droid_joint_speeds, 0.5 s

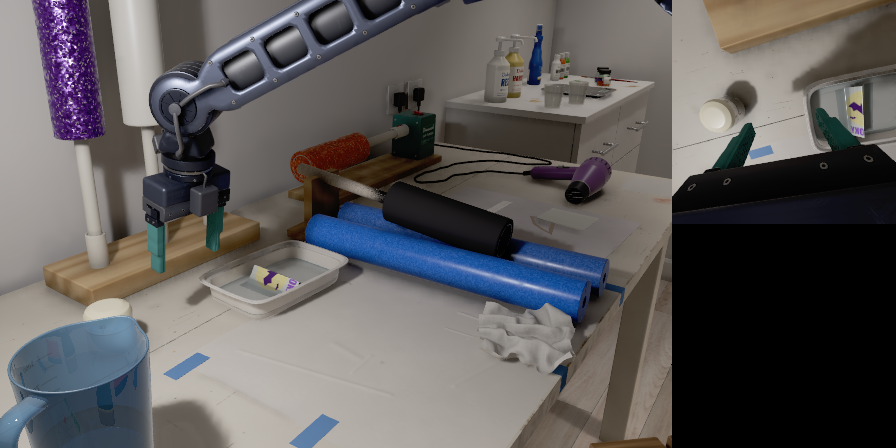R joints -33 61 38 68 137 -54 -147, 728 662 106, 13 11 -99, 68 -73 0, 85. Camera -100 561 456, 93 -13 -36, -13 -99 0

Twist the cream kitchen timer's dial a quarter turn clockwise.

[-0.30, 0.30, 0.10, -0.64, 0.05, -0.52, -0.08, 0.18]
